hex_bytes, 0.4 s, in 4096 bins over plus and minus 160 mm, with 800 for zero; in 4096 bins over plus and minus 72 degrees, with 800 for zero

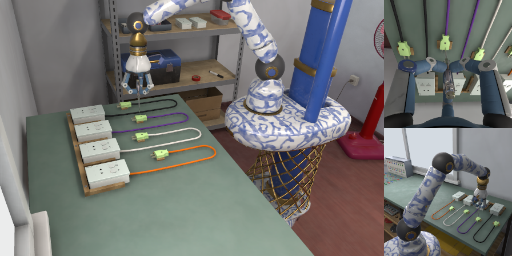R -169 568 1105, -1 100 -9, -1 -9 -100, 8, tips 0 -11 132, 10 5 132, -12 6 131. Base. Camera 686, 3 54 84, 100 -5 0

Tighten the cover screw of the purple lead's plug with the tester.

7F27F487A7F5877300FFF8008008007F28107F5800800800800800800
